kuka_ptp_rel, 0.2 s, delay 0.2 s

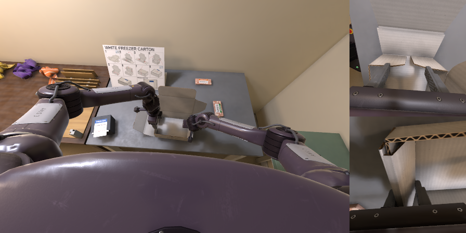R joints 40 22 -88 72 -30 -48 112, 467 -71 33, 36 -2 -93, 3 100 -1, 30. L joints 60 30 -98 76 -60 -20 40, 451 152 90, 1 0 -100, 100 -3 1, 72. Torso joints 947. Base. Camera 113 6 838, 45 4 -89, 9 -100 0

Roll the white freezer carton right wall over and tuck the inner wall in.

R: PTP_REL {A1 0.38, A2 0.54, A3 -0.75, A4 0.33, A5 0.16, A6 0.44, A7 0.54}
R: GRIP(12.8)
L: PTP_REL {A1 -0.01, A2 -0.04, A3 -0.01, A4 -0.06, A5 0.02, A6 0.01, A7 -0.02}
L: GRIP(73.9)
